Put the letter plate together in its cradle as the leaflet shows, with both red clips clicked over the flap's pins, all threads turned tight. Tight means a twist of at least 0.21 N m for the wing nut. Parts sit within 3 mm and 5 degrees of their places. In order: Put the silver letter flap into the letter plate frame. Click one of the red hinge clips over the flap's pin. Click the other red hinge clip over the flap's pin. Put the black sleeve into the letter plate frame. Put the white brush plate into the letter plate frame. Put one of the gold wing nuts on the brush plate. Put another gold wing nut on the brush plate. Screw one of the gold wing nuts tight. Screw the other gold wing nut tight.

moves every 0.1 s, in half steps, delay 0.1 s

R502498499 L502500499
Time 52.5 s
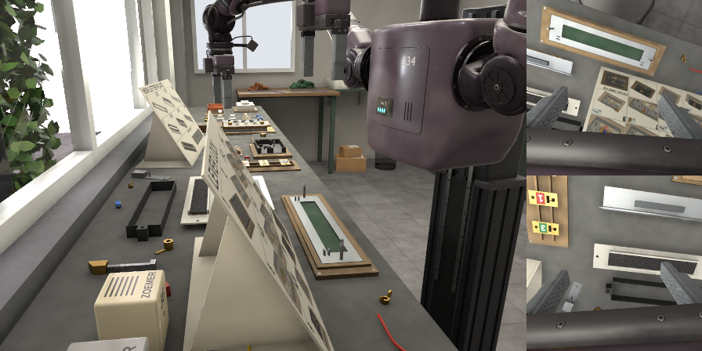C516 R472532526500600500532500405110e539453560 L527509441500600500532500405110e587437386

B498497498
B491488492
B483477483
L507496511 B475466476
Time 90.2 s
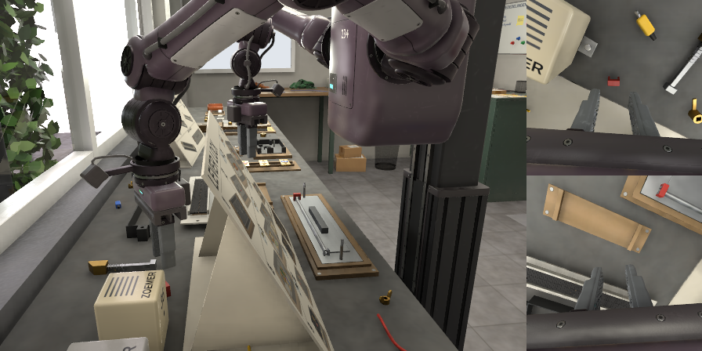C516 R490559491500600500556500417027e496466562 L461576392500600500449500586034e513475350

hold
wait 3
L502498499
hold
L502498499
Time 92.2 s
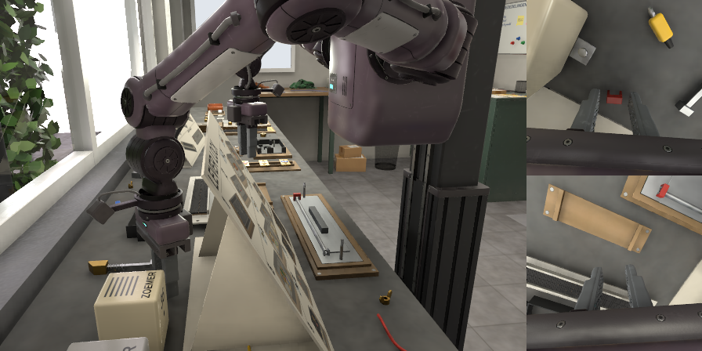C516 R490559492500600500556500417027e496466562 L461588391500600499445500583034e511482350

hold
hold
hold
hold
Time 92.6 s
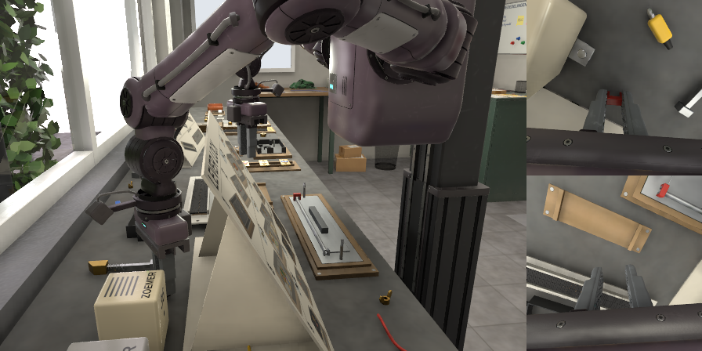C516 R490559492500600500556500417027e496466562 L461588392500600500445500583017e510482350

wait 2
L502482501
L502458501
L502424501
L504396499
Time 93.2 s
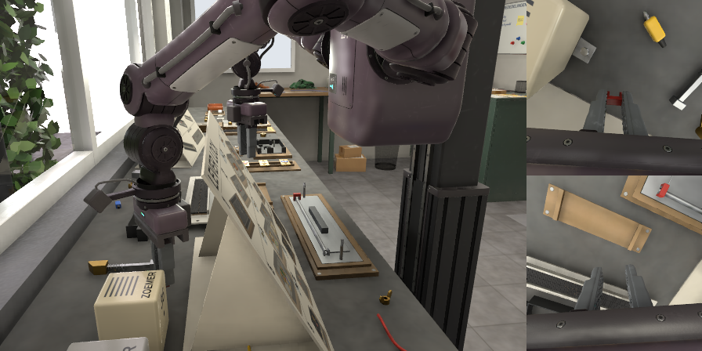C516 R490559492500600500556500417027e496466562 L461582391499600499445500583017e512480349

L502378501e523448499
L502372501e521440506
L499370502e523422519
L499370502e528410531
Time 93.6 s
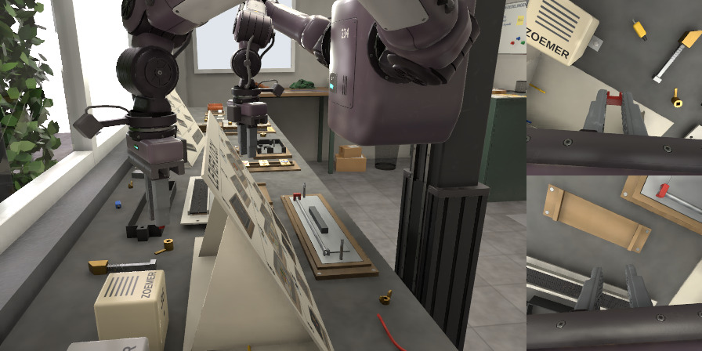C516 R490559492500600500556500417027e496466562 L461555391499600500445500583017e518469348

L500370500e532410539
L502372501e532414545
L502388501e528430546
L499406502e524442547
